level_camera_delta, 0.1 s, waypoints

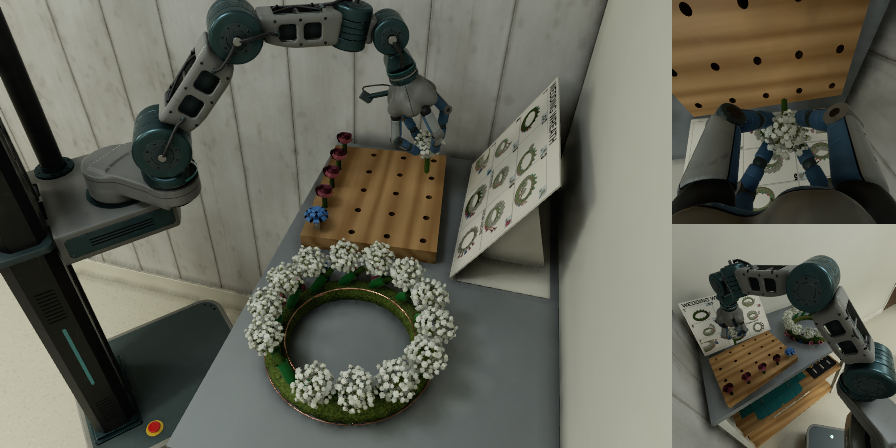R 184 631 1021, 36 93 0, 84 -32 44, 45, tips 0 -30 156, 32 0 157, 0 34 157, -31 0 156. Base. Camera 796, -1 65 76, 100 2 0

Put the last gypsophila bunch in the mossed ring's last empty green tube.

R475489461513534499485t500514494i476500490m500477491r519500492 B500500500
